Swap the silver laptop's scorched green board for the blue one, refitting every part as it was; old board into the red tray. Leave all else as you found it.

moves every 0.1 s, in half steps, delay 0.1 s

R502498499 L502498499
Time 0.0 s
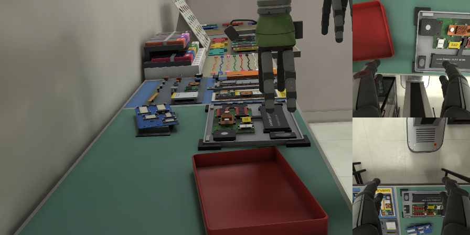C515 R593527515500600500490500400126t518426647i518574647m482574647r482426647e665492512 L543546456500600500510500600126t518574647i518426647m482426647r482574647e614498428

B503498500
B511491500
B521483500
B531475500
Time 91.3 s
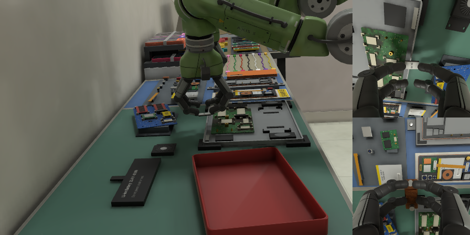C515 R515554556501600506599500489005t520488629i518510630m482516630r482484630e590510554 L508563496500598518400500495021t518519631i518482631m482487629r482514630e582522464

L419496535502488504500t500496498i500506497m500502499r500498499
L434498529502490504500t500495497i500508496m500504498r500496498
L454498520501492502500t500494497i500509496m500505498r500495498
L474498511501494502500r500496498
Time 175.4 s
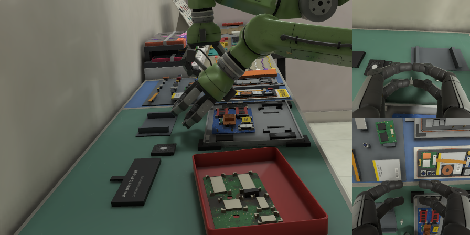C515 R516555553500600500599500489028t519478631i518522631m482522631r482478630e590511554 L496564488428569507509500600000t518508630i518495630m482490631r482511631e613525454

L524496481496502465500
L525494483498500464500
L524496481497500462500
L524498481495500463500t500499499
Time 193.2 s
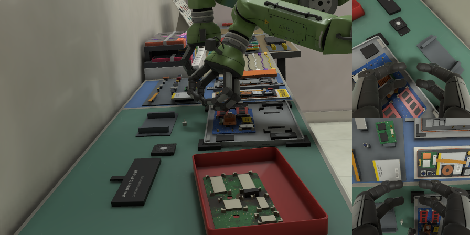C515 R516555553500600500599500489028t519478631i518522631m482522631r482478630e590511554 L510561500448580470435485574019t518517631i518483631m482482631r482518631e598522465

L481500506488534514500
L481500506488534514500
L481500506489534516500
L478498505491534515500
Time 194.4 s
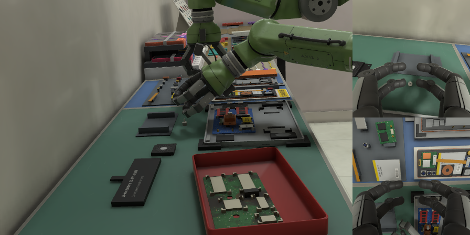C515 R516555553500600500599500489028t519478631i518522631m482522631r482478630e590511554 L495562505417555505505498600019t518517631i518483631m482482631r482518631e608526455

L498506501
hold
hold
hold
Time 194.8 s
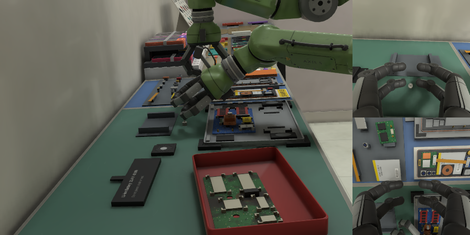C515 R515555553500600500599500489028t519478631i518522631m482522631r482478630e590511554 L494563506416553509511500599019t518517631i518483631m482482631r482518631e609527455

L500506500
L500514500
L502520499
L502524499
L502522499
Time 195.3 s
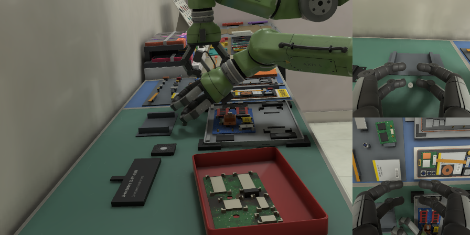C515 R516555553500600500599500489028t519478631i518522631m482522631r482478630e590511554 L494566506416553509510500599019t518517631i518483631m482482631r482518631e609527455

L502514499
hold
L502500499
L502500499498500501500
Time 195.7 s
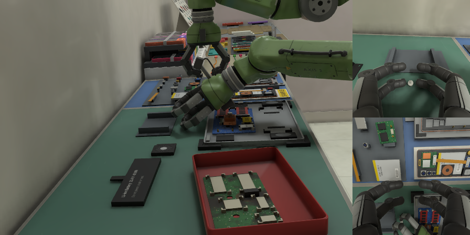C515 R516555553500600500599500489028t519478631i518522631m482522631r482478630e590511554 L494569506416553509511500599019t518517631i518483631m482482631r482517631e609527455

Lm500501500r500499500
hold
Lt500498500i500503500m500503500r500497500
Lt500495500i500505500m500505500r500495500
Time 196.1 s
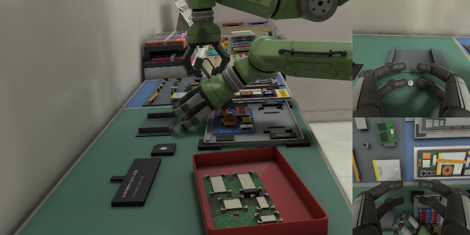C515 R516555553500600500599500489028t519478631i518522631m482522631r482478630e590511554 L494569506416553509511500599019t518517631i518483631m482483631r482517631e609527455

Li500505500m500505500r500495500
Lt500496500i500505500m500505500r500495500
Lt500497500i500505500m500505500r500495500
Lt500497500i500505500m500501500r500499500
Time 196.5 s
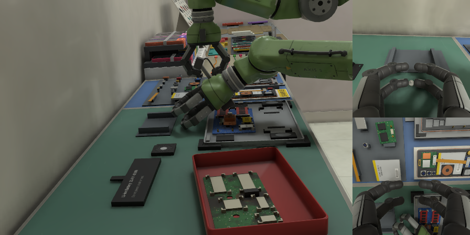C515 R516555553500600500599500489028t519478631i518522631m482522631r482478630e590511554 L494569506416553509511500599008t518512631i518488631m482488631r482513631e609527455

Lt500496500i500505500m500500499
Lt500496500i500505500r500500499
Lt500496500
Lt500500499i500501499r500499499
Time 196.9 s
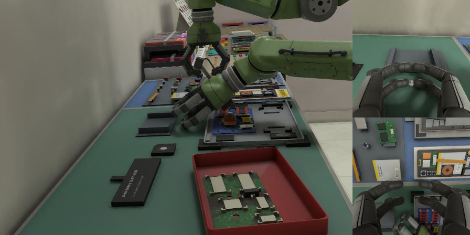C515 R516555553500600500599500489028t519478631i518522631m482522631r482478630e590511554 L494569506416553509511500599000t518508631i518494631m482488631r482513631e609527455

L502500499t500499498i500503497m500504498r500496498
hold
Lt500498499i500504498m500505498r500495498
L502498499t500499499i500503499m500503499r500496499
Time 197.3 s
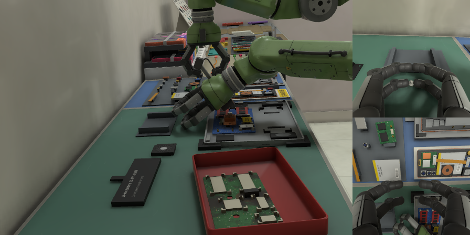C515 R516555553500600500599500489028t519478631i518522631m482522631r482478630e590511554 L494569506416553509511500599000t518508630i518495630m482489630r482512630e609528455

L502496499
L502490499
L502482499
L503484501500500496500
L503490501500500489500
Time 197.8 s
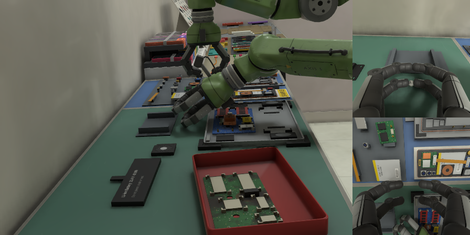C515 R515555553500600500599500489028t519478631i518522631m482522631r482478630e590511554 L494567505416553509511500599000t518508630i518495630m482489630r482512631e609527455

L502496499498500481500
L502498499497500473500
L503498501497500467500
L503498503496500465500
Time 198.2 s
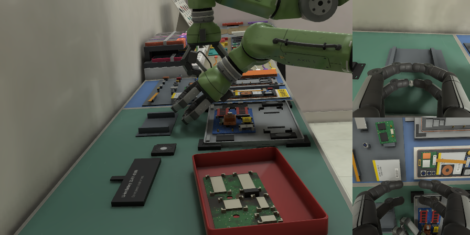C515 R516555553500600500599500489028t519478631i518522631m482522631r482478630e590511554 L495567505424564508511500599000t518508630i518495630m482489630r482512631e606526457

L505500502496500465500
L504500500495500463500
L503500501497500462500
L503502501497500462500
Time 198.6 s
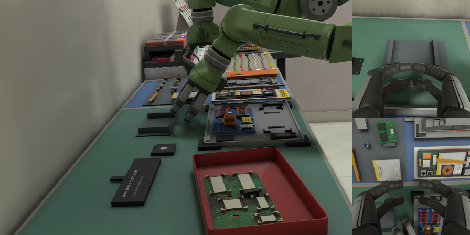C515 R516555553500600500599500489028t519478631i518522631m482522631r482478630e590511554 L496567506443582506511500599000t518508630i518495630m482489630r482512631e597522462

L504502500495500463500
L504502500496500465500
L504502500496500465500
L503502501495500463500
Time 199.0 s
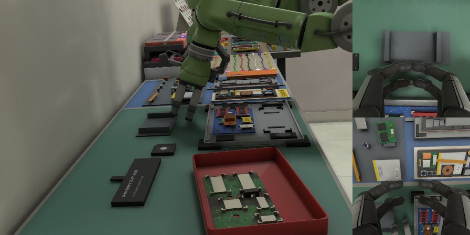C515 R515555553500600500599500489028t519478631i518522631m482522631r482478630e590511554 L497569506467594503511500599000t518508630i518495630m482489630r482512631e585517468

L503502501497500462500
L504502500498500464500
L504502500497500468500
L503502501497500473500
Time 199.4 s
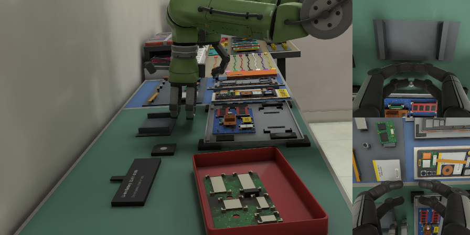C515 R515555553500600500599500489028t519478631i518522631m482522631r482478630e590511554 L498570506494600501511500599000t518508630i518495630m482489630r482512631e572510473

L503500501498500479500
L502498499497500488500
hold
hold
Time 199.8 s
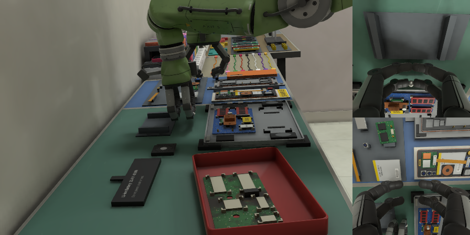C515 R515555553500600500599500489028t519478631i518522631m482522631r482478630e590511554 L499570507510599499511500599000t518508630i518495630m482489630r482512631e563505476

hold
hold
L502506499
L502512499
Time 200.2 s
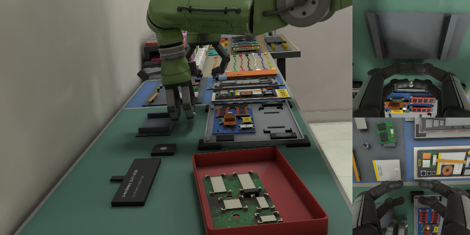C515 R516555553500600500599500489028t519478631i518522631m482522631r482478630e590511554 L499570506510599498511501599000t518508630i518495630m482489630r482512631e563505476

L502512499
L504510498
L504508498
L502502499502500499500
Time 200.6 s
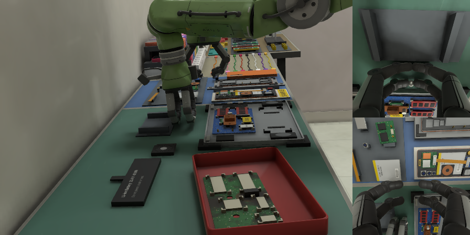C515 R515555553500600500599500489028t519478631i518522631m482522631r482478630e590511554 L499573506510599498511501599000t518508630i518495630m482489630r482512631e563506476

hold
hold
Li500502499
Lt500501500i500499499m500501499r500499499
Lt500506501i500492501m500497500r500503500
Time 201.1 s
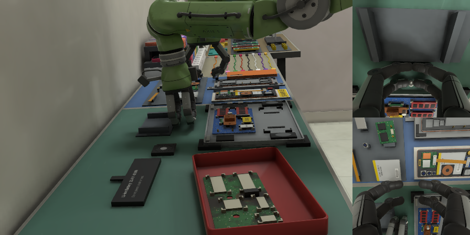C515 R515555553500600500599500489028t519478631i518522631m482522631r482478630e590511554 L499573506511599499511500599000t518508630i518495630m482489630r482512631e563506476

Lt500509501i500488501m500494500r500505500
Lr500505500
Lt500504500i500494500
hold
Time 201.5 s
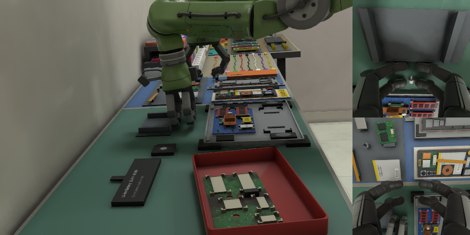C515 R516555553500600500599500489028t519478631i518522631m482522631r482478630e590511554 L499573506511599499511500599017t518517631i518484631m482483630r482517631e563506476

hold
hold
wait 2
L502490499
L502480499
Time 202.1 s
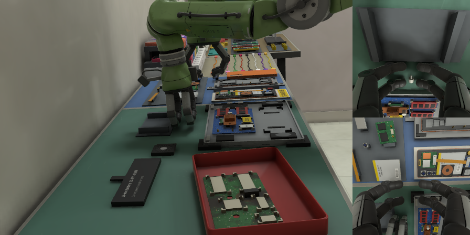C515 R515555553500600500599500489028t519478631i518522631m482522631r482478630e590511554 L499573506511599499511500599019t518517631i518483631m482483630r482518631e563506476

L502474499
L502478499
L502486499
hold
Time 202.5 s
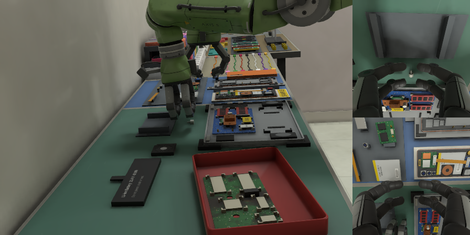C515 R516555553500600500599500489028t519478631i518522631m482522631r482478630e590511554 L499569506510599499511500599019t518517631i518483631m482483630r482518631e563504476

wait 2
L502492499499500503500t500499500i500501500m500501500r500499500
L502486499500500504500
L504486498502500510500
L504490498502500519500
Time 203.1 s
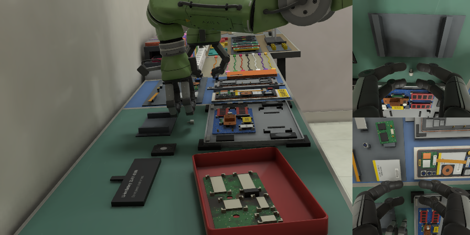C515 R515555553500600500599500489028t519478631i518522631m482522631r482478630e590511554 L499567507509600499511500599017t518517631i518483631m482483630r482517631e564504476

L506492498503500527500
L506490498503500533500
L506492499505500537500
L504492500505500537500
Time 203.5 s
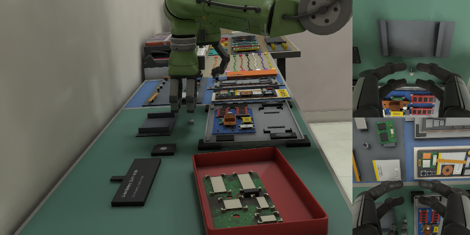C515 R516555553500600500599500489028t519478631i518522631m482522631r482478630e590511554 L499565506490600501511500599017t518516631i518484631m482483630r482517631e574510472

L504494500502500536500
L504496498502500536500
L504496498505500537500
L504496500505500537500
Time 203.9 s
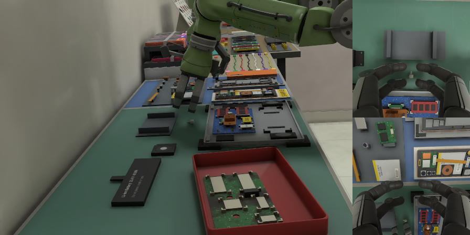C515 R516555553500600500599500489028t519478631i518522631m482522631r482478630e590511554 L499564506464593504511501599017t518516631i518484631m482483630r482517631e588517467

L506498499503500538500
L504500498503500538500
L502502499505500537500
L503504501505500537500
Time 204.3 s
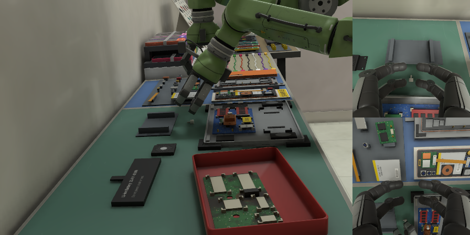C515 R516555553500600500599500489028t519478631i518522631m482522631r482478630e590511554 L499563506440580506511501599017t518516631i518484631m482483630r482517631e600522461

L503504501504500535500
L503504501504502529500
L504504500502502521500
L502504499501500513500
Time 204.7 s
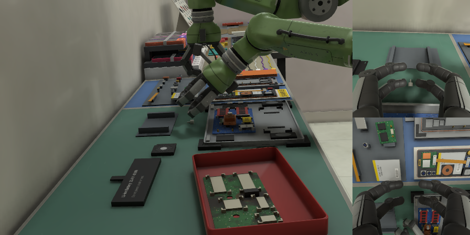C515 R516555553500600500599500489028t519478631i518522631m482522631r482478630e590511554 L498563507422562509511500599017t518516631i518484631m482483630r482517631e609525455

L502500499501500506500
hold
hold
hold
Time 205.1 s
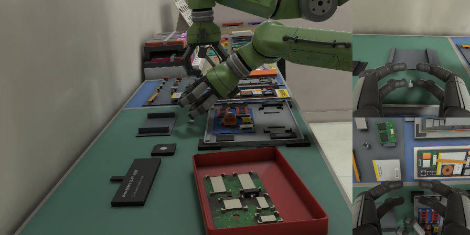C515 R515555553500600500599500489028t519478631i518522631m482522631r482478630e590511554 L498564507419558509512500599017t518516631i518484631m482483630r482517631e610526454

L502512499
L501524497
L501526497
L502522499
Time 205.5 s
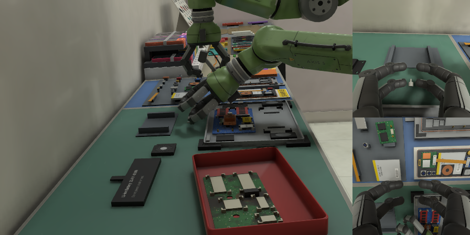C515 R516555553500600500599500489028t519478631i518522631m482522631r482478630e590511554 L498567506419558509511500599017t518516631i518484631m482483630r482517631e610526454

L503512501
hold
hold
Lt500497500i500503500m500503500r500497500
Lt500495500i500505500m500505500r500495500
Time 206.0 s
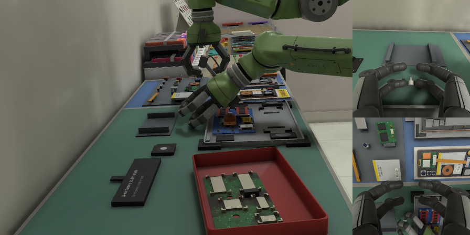C515 R516555553500600500599500489028t519478631i518522631m482522631r482478630e590511554 L498569507419558509512500599017t518516631i518484631m482484630r482516630e610527454

Li500505500
Lt500496500i500505500m500505500r500495500
Lt500497500i500505500m500505500r500495500
Lt500497500i500505500m500499500r500501500
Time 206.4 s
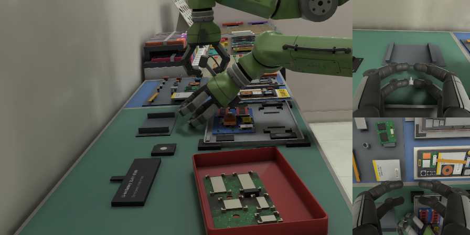C515 R516555553500600500599500489028t519478631i518522631m482522631r482478630e590511554 L499569507419558509512500599005t518511631i518490631m482488631r482512631e610527454

Lt500496500i500505500m500499500r500501500
Lt500496500i500504500
Lt500496500
Lt500500498i500503497m500503498r500497498
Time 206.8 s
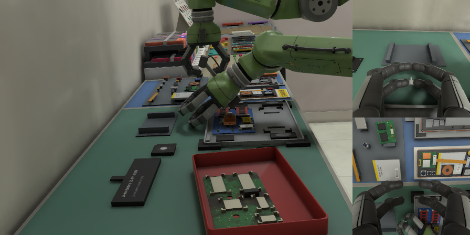C515 R516555553500600500599500489028t519478631i518522631m482522631r482478630e590511554 L499569507419558509511500599000t518507631i518494631m482488631r482512631e610527454

Lt500500498i500503497r500496498
Lt500499498i500504497m500505498r500495498
L502496499m500504499
L502488499r500496499
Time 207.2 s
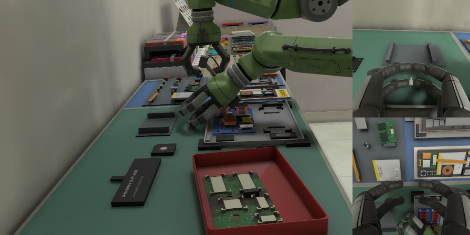C515 R516555553500600500599500489028t519478631i518522631m482522631r482478630e590511554 L499569507419558509511500599000t518508630i518495630m482489630r482511630e610527454

L500478500t500498499m500504499
L500474500
L500474500
L502484499
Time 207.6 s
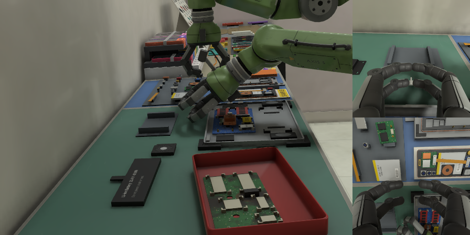C515 R515555553500600500599500489028t519478631i518522631m482522631r482478630e590511554 L498565507419558509512500599000t518507630i518495630m482489630r482511630e610526454

hold
hold
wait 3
L503498497499500498500
L504496489499500492500
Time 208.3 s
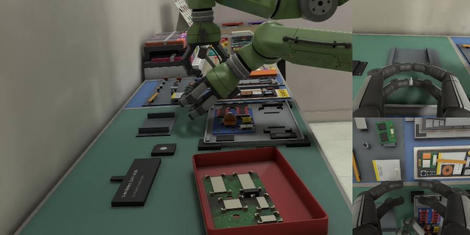C515 R516555553500600500599500489028t519478631i518522631m482522631r482478630e590511554 L498564507419558509511500599000t518507630i518495630m482489630r482511630e610526454

L507496480497500484500
L509496470497498477500i500503499
L511496465498498470500
L511496460496500465500
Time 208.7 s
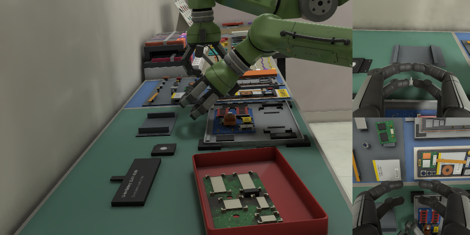C515 R516555553500600500599500489028t519478631i518522631m482522631r482478630e590511554 L500564503425566508511500599000t518507630i518495630m482489630r482511630e610524454

L513496460495500463500t500499499
Re500502500 L513494460496500465500e471476515
L511494460496500465500
L511496460496500465500
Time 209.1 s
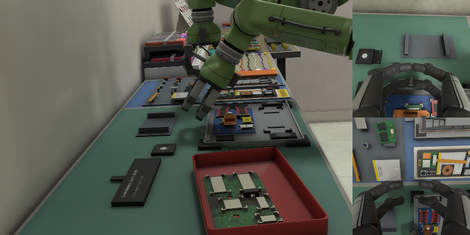C515 R516555553500600500599500489028t519478631i518522631m482522631r482478630e590511554 L503563494445583506511500599000t518508630i518495630m482489630r482511630e606521457

L512496462497500467500
L509496466496498471500
L509500466496498471500
L510502467496500471500
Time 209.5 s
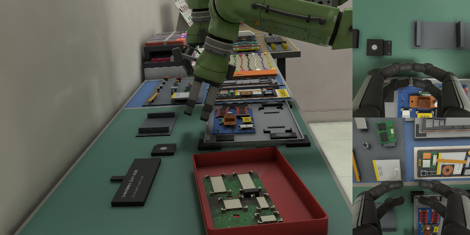C515 R515555553500600500599500489028t519478631i518522631m482522631r482478630e590511554 L505563486467594504511500599000t518508630i518495630m482489630r482511630e599517459

L507504475496500476500
L504506485497500482500
L504510489498500490500
L504512494
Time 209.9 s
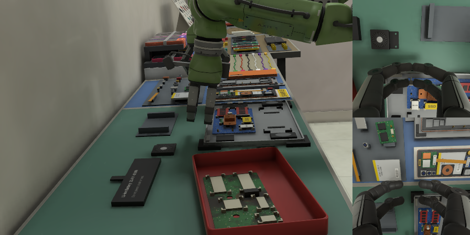C515 R515555553500600500599500489028t519478631i518522631m482522631r482478630e590511554 L507565480484599502511500599000t518508630i518495630m482489630r482511630e591514460

L503508497
hold
hold
hold
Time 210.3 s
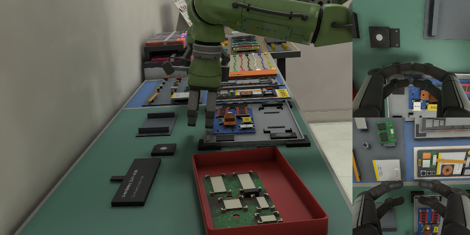C515 R516555553500600500599500489028t519478631i518522631m482522631r482478630e590511554 L507566479486599502511500599000t518508630i518495630m482489630r482511630e591514460

hold
Li500502498
hold
L503500501e496512502
L503506501i500502499e496514502
L503514503e498510501
L503516501e500504500
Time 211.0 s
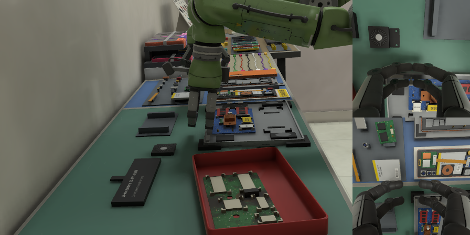C515 R516555553500600500599500489028t519478631i518522631m482522631r482478630e590512554 L507567480485599502511500599000t518508630i518495630m482489630r482511630e591516460

L503516501
L502510499500500500500
hold
hold
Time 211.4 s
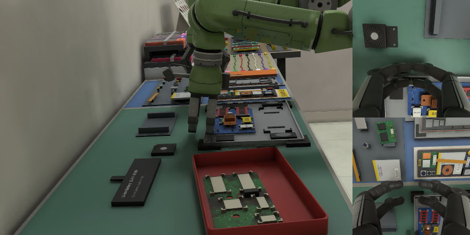C515 R516555553500600500599500489028t519478631i518522631m482522631r482478630e590512554 L507570480486599502511500599000t518508630i518495630m482489630r482511630e591516460

hold
hold
Lt500501499i500499499m500501499r500499499
Lt500506500i500492500m500497500r500503500
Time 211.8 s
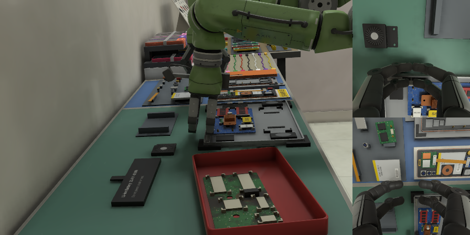C515 R516555553500600500599500489028t519478631i518522631m482522631r482478630e590512554 L508570480486599502511500599000t518508630i518495630m482489630r482511630e591516460

Lt500510502i500488501m500494501r500506501
Lt500509501i500489501m500494501r500506501
Lm500494501
Lt500501499r500503500
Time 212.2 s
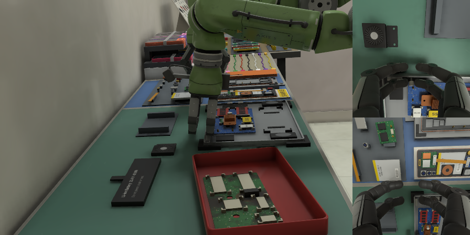C515 R516555553500600500599500489028t519478631i518522631m482522631r482478630e590512554 L508570480486599501511500599016t518517631i518485630m482486630r482515630e591516460

Lm500495501r500502500
Lt500499500
Lr500500501
L502498499r500499500
